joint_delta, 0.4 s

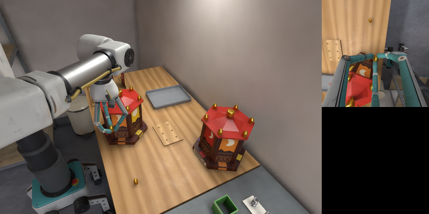R joints 103 86 -108 126 -92 85 70, 332 -335 189, -1 1 -100, -87 50 1, 12, tips 0 -11 199, 10 6 199, -13 7 199. Torso joints 443. Camera 254 -837 674, 38 68 -63, 88 -48 1

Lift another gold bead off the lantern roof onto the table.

R414555453421430386380488t500506498i491495496m508495497
